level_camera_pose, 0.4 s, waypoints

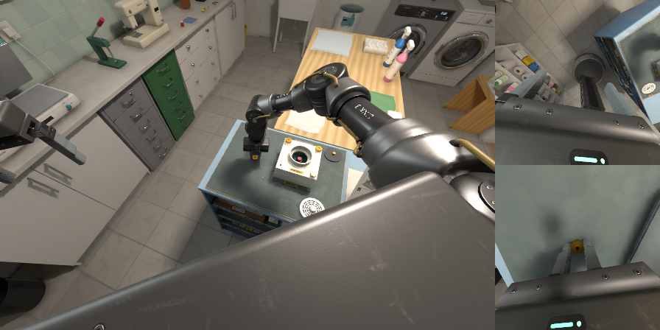R 37 709 488, -1 100 0, 100 1 -5, 24. L -386 285 175, 0 100 0, 94 0 34, 110. Base. Head -20 58. Camera 738, 0 85 53, 100 0 0
R509677372499600500600501495024 L404571294500600500594500534110 B500500500 E500500

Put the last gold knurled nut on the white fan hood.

R514662368500600500599500511000 E501500
